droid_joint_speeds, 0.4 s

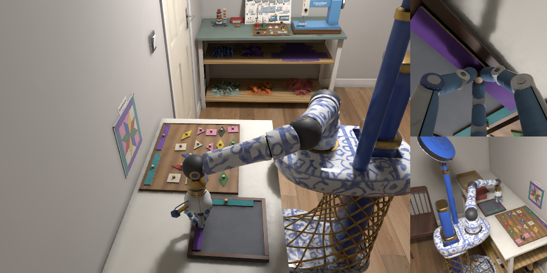R joints -73 74 -67 73 64 74 81, 498 362 843, 0 -4 -100, 28 -96 4, 7, tips 0 -11 146, 10 6 146, -10 6 146. Torso joints 530. Base. Camera 372 1073 1717, 10 -80 -59, -99 -9 -5

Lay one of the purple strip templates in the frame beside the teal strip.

[0.01, 0.04, 0.00, -0.06, 0.00, 0.01, 0.04, 1.00, 0.000, 0.000, 0.000, 0.000, 0.000, 0.000, 0.000, 0.000, 0.000, 0.001, 0.000, 0.000, 0.000]
